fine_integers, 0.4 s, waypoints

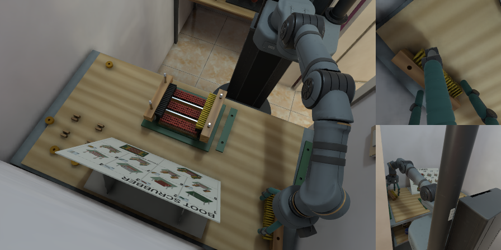R 730 150 39, 8 1 -100, 16 -99 0, 104. Base. Camera 886 -119 838, -40 -11 -91, -37 93 5
72991,14988,3913,-31266,-2488,-1257,10367,0,0,0

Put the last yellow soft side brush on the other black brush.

72981,15214,3564,-31260,-2483,-1291,10365,0,-22,0
